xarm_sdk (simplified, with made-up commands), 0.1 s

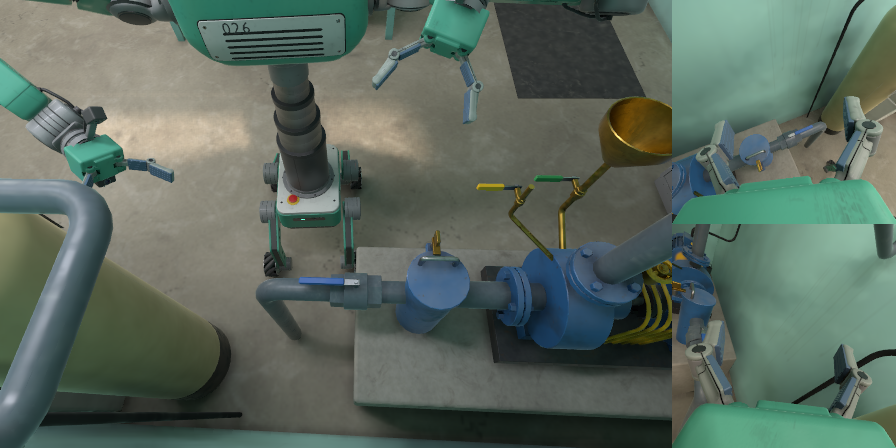R 480 -207 1053, 65 76 -7, 72 -58 38, 116. L 431 247 1175, 77 -40 -50, -35 -92 20, 116. Base. Camera 807 137 1553, -46 -3 -89, 2 100 -4
right.set_servo_cartesian([480.1, -207.4, 1052.8, 100.7, -67.1, 129.7])
right.set_gripper_position(850)
left.set_servo_cartesian([430.8, 247.4, 1175.1, 158.6, -57.6, -2.5])
left.set_gripper_position(850)
base.move(0.0, 0.0, 0.0)

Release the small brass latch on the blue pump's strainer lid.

right.set_servo_cartesian([480.0, -208.0, 1052.8, 100.6, -67.1, 129.8])
left.set_servo_cartesian([430.7, 246.6, 1175.4, 158.5, -57.7, -2.4])
base.move(0.0, -0.7, 0.0)
